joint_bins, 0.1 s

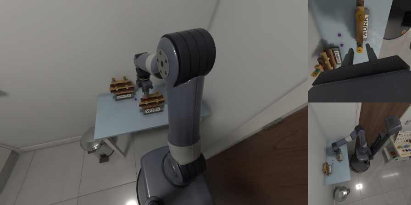R joints -9 28 87 0 64 -97, 491 71 195, 0 0 -100, -96 -28 0, 39. Torso joints 462. Base. Head -14 53. Camera 13 135 719, 59 -15 -79, -25 -97 0

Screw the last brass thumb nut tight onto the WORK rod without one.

128 128 128 128 128 86 90 128 128 128 128 128 128
